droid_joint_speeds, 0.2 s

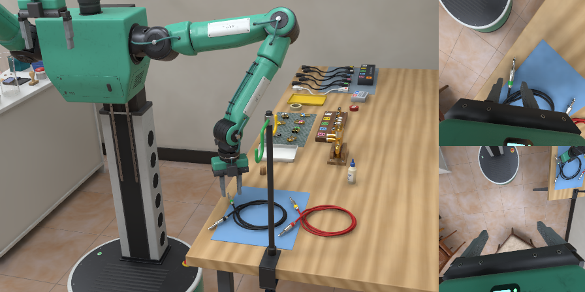R joints 130 3 -94 77 -51 97 -105, 492 100 581, 0 0 -100, 0 100 0, 110. L joints 19 101 -72 125 64 -43 62, 260 510 42, -1 0 -100, -40 92 0, 40. Torso joints 719. Camera 1749 888 898, -88 -24 -41, -24 97 -6

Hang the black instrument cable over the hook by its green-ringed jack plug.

[0.00, 0.00, 0.00, -0.01, 0.00, 0.00, 0.00, 0.00, -0.01, -0.02, -0.01, -0.01, -0.03, 0.01, 0.02, 0.64, 0.000]
